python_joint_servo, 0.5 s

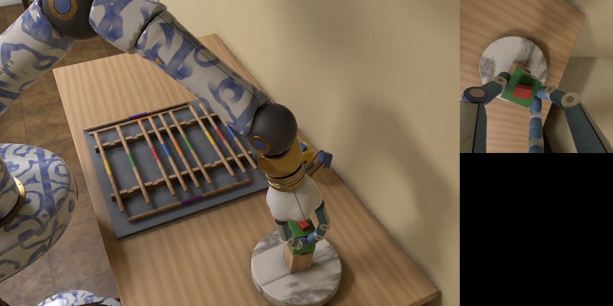R joints 8 47 -36 82 37 44 44, 587 -321 152, 25 -17 -95, -17 -98 13, 29, tips 0 -52 152, 7 3 147, -7 3 146. Torso joints 574. Base. Camera 272 -706 807, 29 67 -68, 92 -40 0
arm.servo_j([0.146, 0.817, -0.630, 1.437, 0.643, 0.760, 0.762])
arm.gripper.move(0.029)
arm.move_thumb(0.000, -0.052, 0.152)
arm.move_index(0.007, 0.003, 0.147)
arm.move_middle(-0.007, 0.003, 0.146)
torso.move(0.574)
base.move(0.000, 0.000, 0.000)

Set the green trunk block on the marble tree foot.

arm.servo_j([0.202, 0.826, -0.587, 1.391, 0.673, 0.827, 0.734])
arm.gripper.move(0.014)
arm.move_thumb(0.000, -0.046, 0.152)
arm.move_index(0.005, 0.000, 0.145)
arm.move_middle(-0.005, 0.000, 0.145)
